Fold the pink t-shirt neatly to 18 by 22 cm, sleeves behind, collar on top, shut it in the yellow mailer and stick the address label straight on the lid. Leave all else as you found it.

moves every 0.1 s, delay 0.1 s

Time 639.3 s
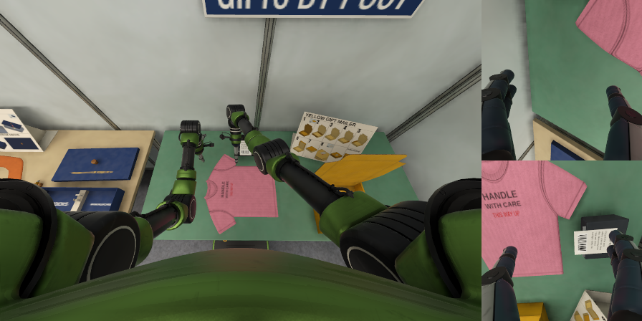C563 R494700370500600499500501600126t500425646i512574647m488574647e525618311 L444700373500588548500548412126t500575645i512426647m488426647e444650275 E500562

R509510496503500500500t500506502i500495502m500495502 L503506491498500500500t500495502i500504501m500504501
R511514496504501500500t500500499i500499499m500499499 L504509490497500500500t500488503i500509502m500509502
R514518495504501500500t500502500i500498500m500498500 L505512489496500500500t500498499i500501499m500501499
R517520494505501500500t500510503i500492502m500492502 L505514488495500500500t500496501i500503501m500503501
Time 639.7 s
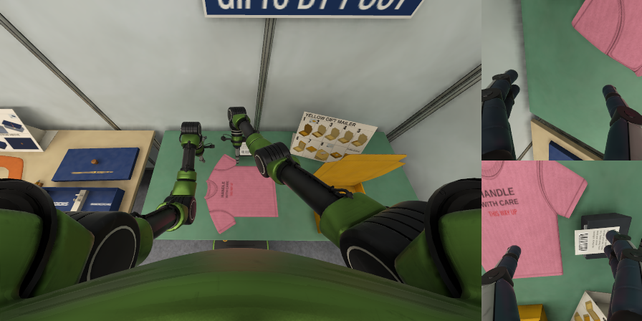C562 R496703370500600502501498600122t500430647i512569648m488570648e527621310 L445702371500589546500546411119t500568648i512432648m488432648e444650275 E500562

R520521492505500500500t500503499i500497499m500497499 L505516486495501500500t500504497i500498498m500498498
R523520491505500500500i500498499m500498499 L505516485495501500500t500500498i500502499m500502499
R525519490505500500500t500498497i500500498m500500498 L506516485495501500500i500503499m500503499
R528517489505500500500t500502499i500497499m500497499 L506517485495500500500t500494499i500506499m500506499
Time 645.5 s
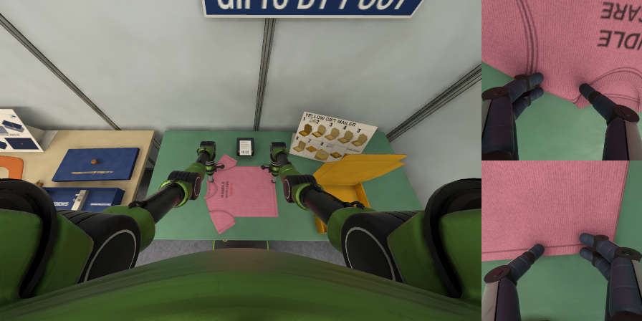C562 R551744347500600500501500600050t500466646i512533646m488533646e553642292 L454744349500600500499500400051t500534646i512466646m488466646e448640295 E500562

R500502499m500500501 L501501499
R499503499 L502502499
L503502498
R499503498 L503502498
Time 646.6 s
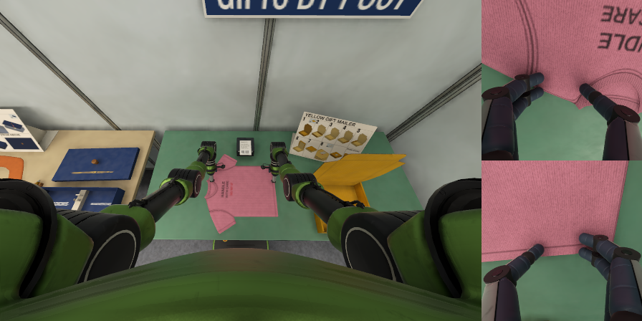C562 R551745348501600500502500600049t500466645i512532647m488532647e553641293 L455745349500600500499500400051t500534645i512467646m488467646e449639297 E500562

Rt500516497i500488498m500488498 Lt500481495i500514497m500514497
R500501498t500523493i500482496m500482496 Lt500475491i500520495m500520495
Rt500517495 Lt500483495i500515497m500514497
Rt500508498i500491499m500491499 Lt500494500i500507500m500507500
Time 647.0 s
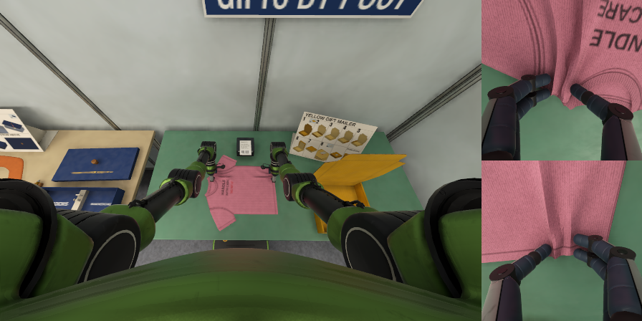C562 R550745347500600500501500600023t500481642i512522644m488521644e553641293 L455745349500600500499500400020t500516641i512480644m488480644e449639296 E500562

R500499497t500500502i500497501m500497501 Lt500502504i500501502m500501502
Rt500496503i500501502m500501502 Lt500505504i500499502m500499502
Rt500496503 Lt500504503i500499502
Rt500496502i500502501m500502501 Lt500504502i500498501m500498501
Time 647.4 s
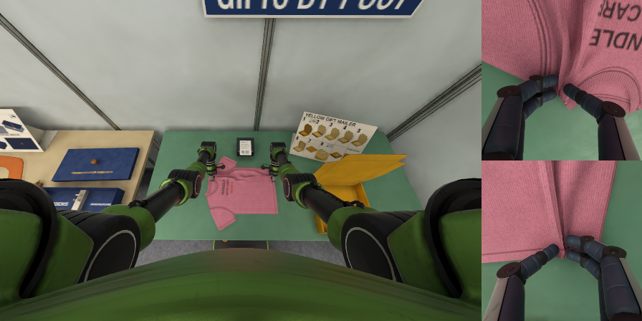C562 R550745347500600500501500600009t500487642i512514644m488513644e553641293 L455745349500600500499500400009t500512642i512486644m488486644e449639296 E500562

Rt500494503i500505502m500505502 Lt500507502i500495501m500495501
Rt500490502i500509502m500509502 Lt500511503i500491502m500492502
Rt500490502i500509502m500510502 Lt500511503i500491502m500491502
Rt500491502i500508502m500510502 Lt500511502i500492501m500494501
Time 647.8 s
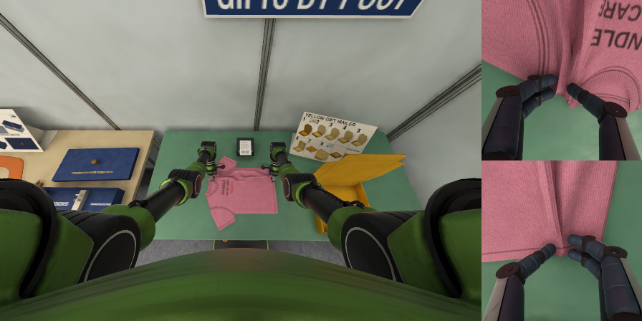C562 R550745347500600500501500600018t500482644i512518646m488517645e553641293 L455745349500600500499500400018t500517644i512482645m488481646e449639296 E500562

Rt500493501i500507501m500508501 Lt500509501i500493501
Rt500494501i500507501m500507501 Lt500508501i500494501
Rt500494501m500506501 Lt500507501
Rt500500501i500501501m500500501 Lt500504501i500498501
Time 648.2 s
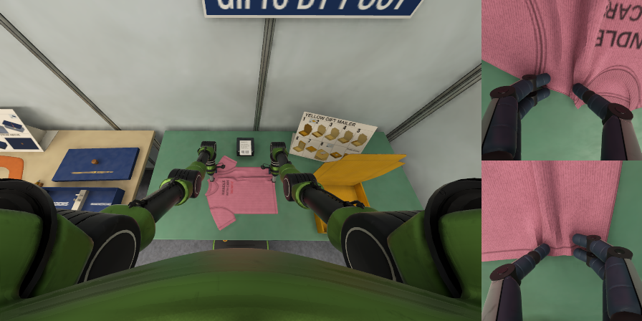C562 R550745347500600500501500600033t500474645i512524646m488525646e553641293 L455745349500600500499500400032t500525645i512476646m488476647e449639296 E500562

Rt500508498i500494499m500495499 Lt500495499i500504499m500505499
Rt500517495i500487497m500487497 Lt500486496i500510497m500511497
Rt500524490i500481494m500481494 Lt500480493i500515495m500516495
Rt500516494i500486496m500487496 Lt500486495i500512497
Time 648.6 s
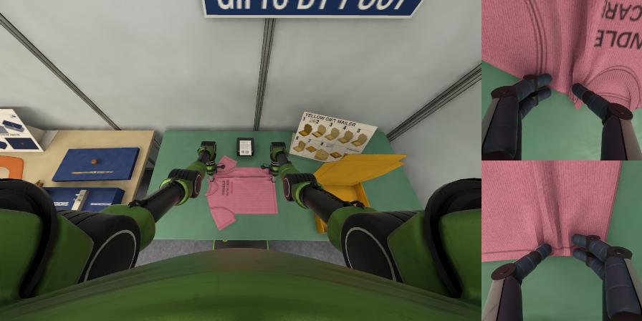C562 R550745347500600500501500600023t500480643i512520645m488520645e553641293 L455745349500600500499500400024t500520643i512480645m488480646e449639296 E500562

Rt500504499i500494499m500495499 Lt500496500i500505500m500505500
Rt500497503i500499501m500500502 Lt500503503i500500502m500499502
Rt500497503i500500501m500501502 Lt500504503i500498502
Rt500494504i500504502m500505503 Lt500507503i500495502m500495502
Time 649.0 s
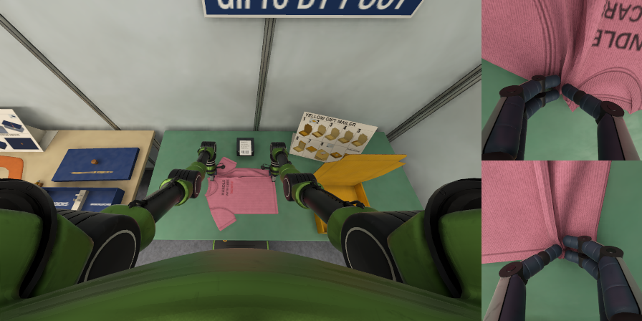C562 R550745347500600500501500600002t500491640i512510643m488510643e553641292 L455745349500600500499500400003t500509641i512489643m488490644e449639296 E500562

Rt500490504i500509503m500508503 Lt500510503i500492502m500492502
Rt500490503i500509502m500509502 Lt500510503i500492502m500491502
Rt500491502i500509502m500509502 Lt500509503i500492502
Rt500493502i500507502m500508502 Lt500507503i500494502
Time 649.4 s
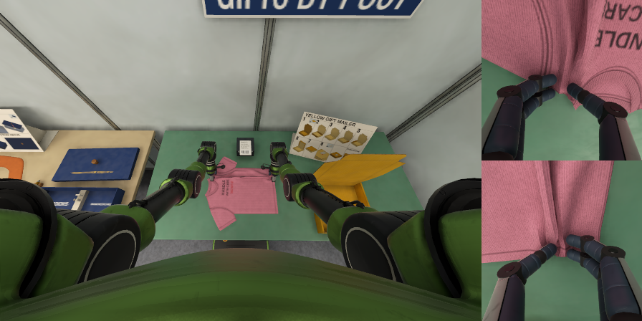C562 R550745347500600500501500600016t500483644i512516645m488515645e553641293 L455745349500600500499500400017t500517644i512483645m488483646e449639296 E500562

Rt500497501i500503501m500503501 Lt500501501i500500501m500502500
Rt500504499i500497500m500497500 Lt500494499i500505499m500506499
Rt500510497i500492498m500492498 Lt500490496i500509497m500510497
Rt500514495i500489497m500489497 Lt500490496i500509497m500509497
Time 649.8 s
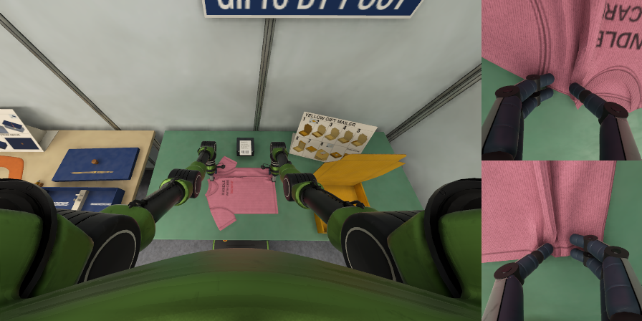C562 R550745347500600500501500600022t500480645i512519646m488519646e553641293 L455745349500600500499500400019t500518645i512482646m488482646e449639296 E500562

Rt500510497m500492498 Lt500496499i500504499m500504499
Rt500503500i500497500m500497500 Lt500501501i500500501m500499501
Rt500499501i500500501m500500501 Lt500503502
Rt500498501i500502501m500502501 Lt500503502
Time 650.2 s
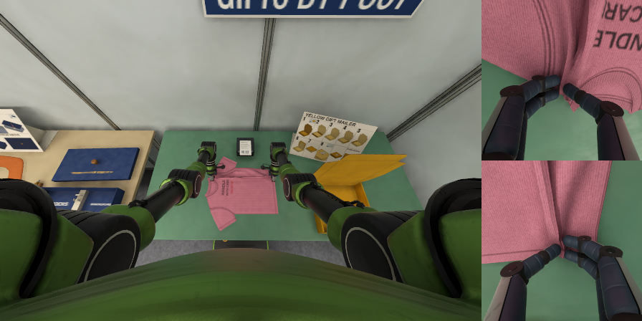C562 R550745347500600500501500600003t500490642i512510644m488510644e553641292 L455745349500600500499500400005t500511642i512489644m488489644e449639296 E500562

Rt500495502i500504502m500504502 Lt500503502i500498501m500499501
Rt500496502i500503501 Lt500499500i500501500m500502500
Rt500500501i500499501m500500501 Lt500495498i500504499m500505499
Rt500505498i500496499m500497499 Lt500494498i500505499m500506498
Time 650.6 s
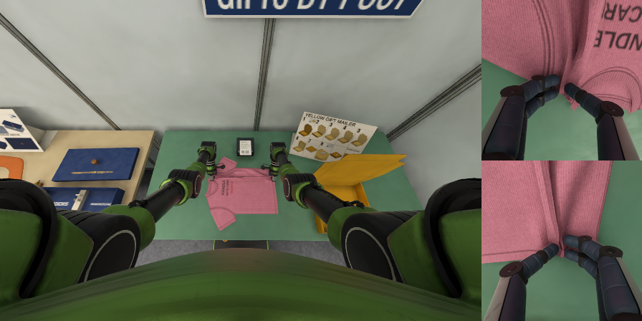C562 R550745347500600500501500600008t500487644i512512645m488512645e553641293 L455745349500600500499500400007t500512643i512488645m488488645e449639296 E500562

Rt500506498m500496499 Lt500496499m500504499
Rt500504499 Lt500499500i500501500m500501500
Rt500500501i500500501m500500501 Lt500502501i500499501m500499501
Rt500503499i500497500m500498500 Lt500498500i500501500m500502500
